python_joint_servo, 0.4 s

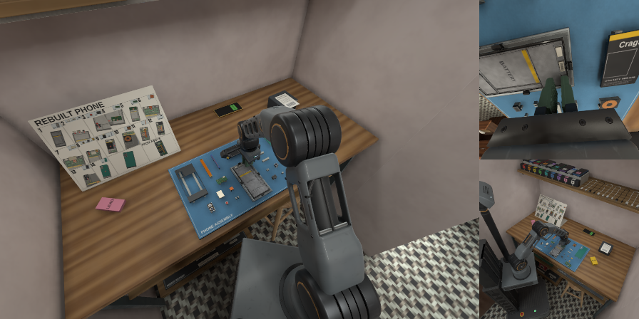R joints -27 42 95 0 44 77, 499 225 42, 0 -1 -100, 76 65 0, 11. Torso joints 526. Base. Head 10 53. Camera 13 179 696, 60 10 -80, 17 -99 0
arm.servo_j([-0.476, 0.730, 1.651, -0.006, 0.765, 1.337])
arm.gripper.move(0.011)
torso.move(0.526)
base.move(0.000, 0.000, 0.000)
head.move(0.168, 0.920)

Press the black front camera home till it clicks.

arm.servo_j([-0.476, 0.744, 1.653, -0.006, 0.749, 1.337])
